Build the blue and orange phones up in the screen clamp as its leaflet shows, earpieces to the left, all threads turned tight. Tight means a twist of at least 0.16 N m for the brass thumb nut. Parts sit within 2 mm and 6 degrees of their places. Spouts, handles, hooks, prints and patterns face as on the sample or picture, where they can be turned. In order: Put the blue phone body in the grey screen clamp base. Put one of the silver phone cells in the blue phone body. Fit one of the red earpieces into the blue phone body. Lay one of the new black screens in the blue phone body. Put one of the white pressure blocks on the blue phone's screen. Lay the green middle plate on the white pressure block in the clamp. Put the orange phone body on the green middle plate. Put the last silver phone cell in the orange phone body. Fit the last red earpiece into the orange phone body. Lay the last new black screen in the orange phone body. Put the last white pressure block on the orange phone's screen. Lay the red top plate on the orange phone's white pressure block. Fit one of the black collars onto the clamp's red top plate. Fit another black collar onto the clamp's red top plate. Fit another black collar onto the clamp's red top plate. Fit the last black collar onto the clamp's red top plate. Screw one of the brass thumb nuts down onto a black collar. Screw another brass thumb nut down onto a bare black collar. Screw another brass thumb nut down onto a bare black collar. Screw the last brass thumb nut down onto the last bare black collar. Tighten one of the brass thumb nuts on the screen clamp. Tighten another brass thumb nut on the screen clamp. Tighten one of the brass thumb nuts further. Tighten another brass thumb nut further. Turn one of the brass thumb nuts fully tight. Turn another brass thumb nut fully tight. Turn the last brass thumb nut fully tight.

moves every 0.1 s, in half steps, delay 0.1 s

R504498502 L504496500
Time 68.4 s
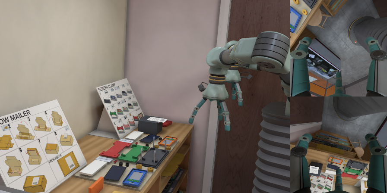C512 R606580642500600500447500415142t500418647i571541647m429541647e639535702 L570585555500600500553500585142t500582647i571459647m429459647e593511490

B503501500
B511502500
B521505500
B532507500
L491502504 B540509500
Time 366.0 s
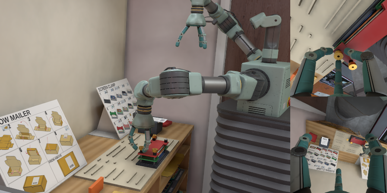C512 R562518658500600500447500415142t500418647i571541647m429541647e610488700 L504624581500600500553500585034t500525647i522487646m479487646e528545517

Li496502500m503502500
Lt500496500i496502500m504502500
Lt500501500i496503500m503502500
Li496503500m503502500
Li496503500m504503500
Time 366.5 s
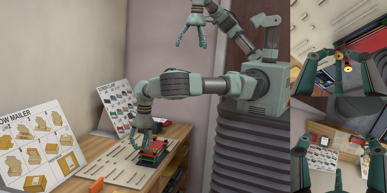C512 R562517658500600500447500415142t500418647i571541647m429541647e610488700 L504624581500600500534500594023t500519647i517490646m483490646e528545517

Lt500498500i497502499m502502499
Lt500493498i492505496m507504496
Lt500490496i489506493m511506494
Lt500490495i487507492m513507493
Lt500490495i486508492
Li487508493
L504496500500510500500
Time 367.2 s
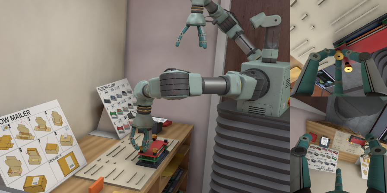C512 R562518658500600500447500415142t500418647i571541647m429541647e610488700 L504624581500600500534500594019t500518646i514491646m485491646e528545517

L504496502500522500500
L504496502500530500500
L504496502500532500500
L504496500500522500500i487510492m514508492
Lm515507492
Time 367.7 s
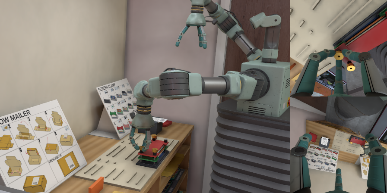C512 R561517658500600500447500415142t500418647i571541647m429541647e610488700 L504624581500600500550500586018t500518645i513490646m484492646e528545517

Lt500488495i487512491m517507491
Lt500487494i485514490m519508490
Lt500486493i484514489m520508489
L504496500500502500500i484515489
L506496501500510500500
L504496500500520500500
L504496500500526500500
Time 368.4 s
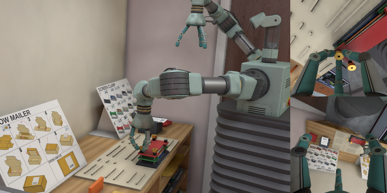C512 R562517658500600500447500415142t500418647i571541647m429541647e610488700 L504624581500600500554500584018t500518645i513490646m485492646e528545517

L504496500500526500500
L506496501499518502500i486517489m520506489
hold
hold
L504494500500502500500
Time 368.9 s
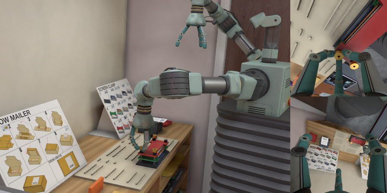C512 R562517658500600500447500415142t500418647i571541647m429541647e610488700 L504624581499600500566501575018t500518645i512489646m485493645e528545517

Li487519489m520505489
hold
L504496500500502500500
L504496500500510500500
L504496500500520500500
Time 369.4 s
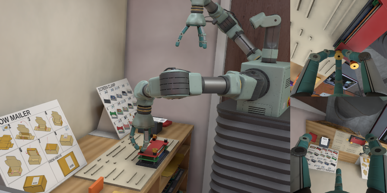C512 R561518658500600500447500415142t500418647i571541647m429541647e610488700 L504624581499600500566501575018t500518646i513489646m486492645e528544517

L504496500500526500500i488520489m519506490
L504496500500528500500
L506496501500520500500
hold
hold
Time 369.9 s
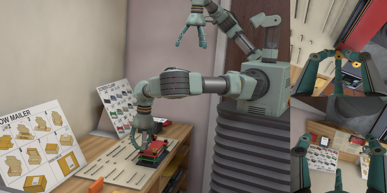C512 R561517658500600500447500415142t500418647i571541647m429541647e610488700 L504624581500600500577500563017t500518646i513490646m487491645e528544517

hold
L506496501500510500500
L506496501500520500500
L506496501500528500500t500485493i488521489
L506496501500528500500
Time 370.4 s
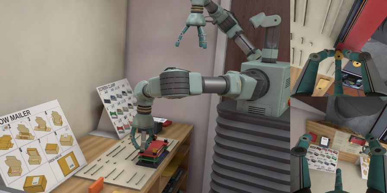C512 R561518658500600500447500415142t500418647i571541647m429541647e610488700 L504624581499600500582500557018t500518646i513490646m487491645e528544517

L506496501498520499500
Li488521488m517506491
hold
L506496501500502500500
hold
L506496501500504500500
L506496501500512500500
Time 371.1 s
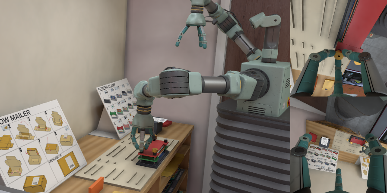C512 R561518658500600500447500415142t500418647i571541647m429541647e610488700 L504624581500600500588500548018t500518646i513490646m487491645e528544517

L506496501500520500500
L506496501500526500500
L506496501500528500500
L506496501500520500500t500484492i489523488m517504492
L506496501500512500500
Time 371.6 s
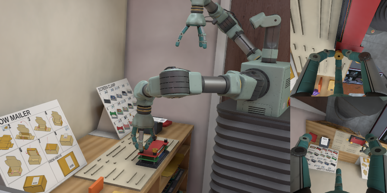C512 R561517658500600500447500415142t500418647i571541647m429541647e610488700 L504624581500600500593500536018t500518646i513489646m486492645e528544517

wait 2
Lt500488494i489516491m513504494
L506494501t500496498i497506498m505501498
Lt500501500i501500500m499500500
L506492501
L504480504500494500500t500502500i502501500m499499500
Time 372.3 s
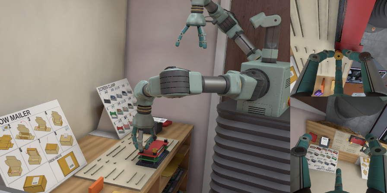C512 R562517658500600500447500415142t500418647i571541647m429541647e610488700 L504624581500600500595500532020t500519646i512487646m485492646e528544517

L507470513500482500500t500503500i503501500m498499500
L513462531502450501500t500505500i506500499m495497500
L521466551504418502500i507500500m494496500
L526478564505392503500t500503500m496497500
L528488570505382503500
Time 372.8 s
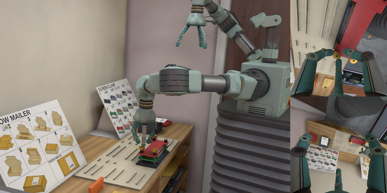C512 R562517658500600500447500415142t500418647i571541647m429541647e610488700 L506618585499600501583500556031t500524646i519486646m480489646e527542520

L528496570505378503500
L530496571505378503500t500501501
L530498571504378504500
L531496572504378506500
L530498573504374506500
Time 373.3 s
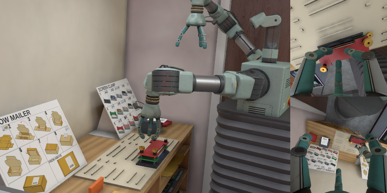C512 R562518658500600500447500415142t500418647i571541647m429541647e610488700 L512617601495600502503498600035t500526647i522487647m478487646e521545531

L530498575503372508500e472514596
L530498578501370507500
L530496578499370506500
L530502578500370504500
L530510575498370504500
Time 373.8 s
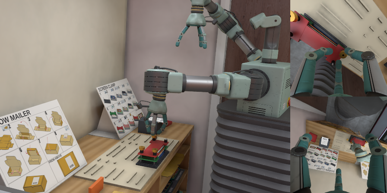C512 R562518658500600500447500415142t500418647i571541647m429541647e610488699 L518617618491599495418495557035t500526647i522487647m478487646e515549552

L524532564498390504500
L520554546499420502500
L513568524499456502500
L507566508500480500500
L502550501
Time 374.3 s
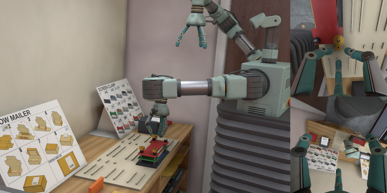C512 R562518658500600500447500415142t500418647i571541647m429541647e610488699 L523626631496599488401494484035t500526647i522487647m478487646e514560569

L503530499
hold
hold
L502498501
hold
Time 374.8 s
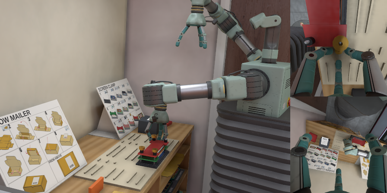C512 R562517658500600500447500415142t500418647i571541647m429541647e610488699 L523633632496599488402494482035t500526647i522487647m478487646e515565570

hold
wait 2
Re492498507 L503506499
L503514499
L503522499502502501500
L504524502
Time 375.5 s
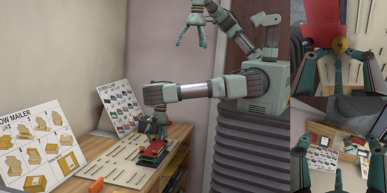C512 R562517658500600500447500415142t500418647i571541647m429541647e610487700 L522635631496599488402494482035t500526647i522487647m478487646e515565570

L502518501
L502508501
L503502499
hold
Lt500495500i497503500m503502501
Lt500494500i496503500
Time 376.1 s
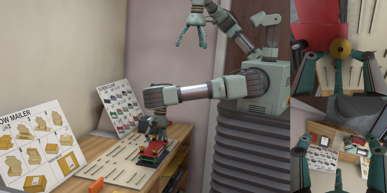C512 R562517658500600500447500415142t500418647i571541647m429541647e609487700 L523639631496599489402494482035t500526647i522487647m478487646e516567569

Lt500494500i496503500m504502500
Lt500494500i496503500m505503500
Lt500496500i496503500m505503500
Lt500500499i500500499m505503500
Lt500501499i501500499m505503499
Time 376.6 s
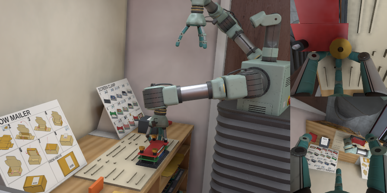C512 R562517658500600500447500415142t500418647i571541647m429541647e609487700 L523639631496599489402494482023t500519647i517490647m483490647e516567569

Lt500497499i498501499m501501499
Lt500493498i493504498m504502498
Lt500491497i489506496m506504496
Li491506496m507504496
Li492507496
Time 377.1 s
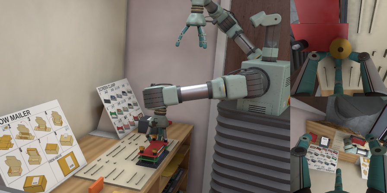C512 R562517658500600500447500415142t500418647i571541647m429541647e609487700 L523639631496599489402494482020t500518647i516490647m486492647e516567569

hold
Lm507504497
Lt500492497i491507496
hold
Li490507495m508505496
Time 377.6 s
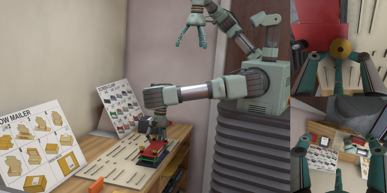C512 R562517658500600500447500415142t500418647i571541647m429541647e609487700 L523639631496599489402494482019t500518647i516490647m486492646e516567569

L502492501
L502486501
L504472502t500491496i490508495m509505496
L504456500500498500500
L505430498500494500500
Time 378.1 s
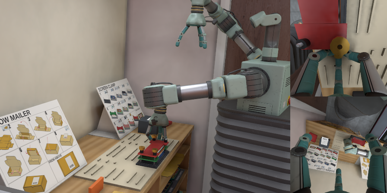C512 R562517658500600500447500415142t500418647i571541647m429541647e609487700 L522637632496599489402494482019t500518647i516490647m486492646e515566569

L504410496500486500500i489508494m509505495
L509412487498460499500
L516430477498432499500
L521456468498410499500t500490496
L520474465500400500500
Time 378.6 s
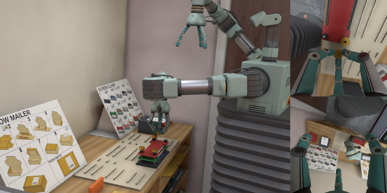C512 R562517658500600500447500415142t500418647i571541647m429541647e609487700 L524619629499599488411494454019t500518647i517490647m487492646e514558567

L519488462500398500500
L521494463500398500500
L521498463500398500500
L520500465500400500500
L517500470500416500500
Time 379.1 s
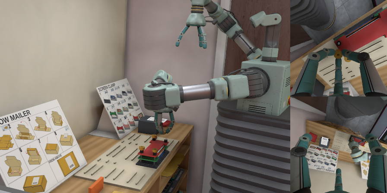C512 R562517658500600500447500415142t500418647i571541647m429541647e609487700 L528617620508599492471494404019t500517647i517490647m487492646e515564557

L514502480500436500500
L510502489499464502500
L506506496
hold
L502500501500500500500
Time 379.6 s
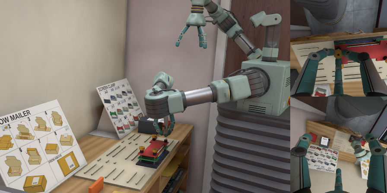C512 R562517658500600500447500415142t500418647i571541647m429541647e609487700 L531619617510599495508494401019t500517647i517490647m487492646e517570551

hold
hold
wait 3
L505500498
L508502497501500498500
L508506497
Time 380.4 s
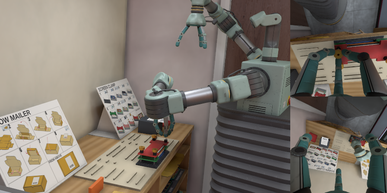C512 R562517658500600500447500415142t500418647i571541647m429541647e609487700 L530619617510599495508494401019t500517647i517490647m487492646e518570551

L505506498
L503506499
L503504499
L502504501
L504504502
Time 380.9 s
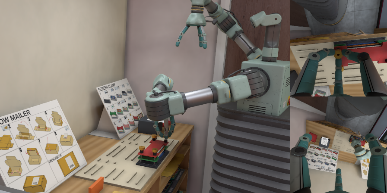C512 R562517658500600500447500415142t500418647i571541647m429541647e609487700 L531621616511599495508494401019t500517647i517490647m487492646e518572550

L504504502t501490496i489509494m508506496
L503504499
L502502501
hold
hold
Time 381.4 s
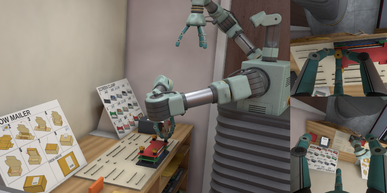C512 R562517658500600500447500415142t500418647i571541647m429541647e609487700 L531622616511599495508494401019t500517647i517491647m487492646e518572550

hold
hold
L504500502500526500500t501488494i486510492m510506495
L504500502500554500500t501488494i485510492
L504500504500590500500t501488494
L506500505499614502500t501488494i486510492
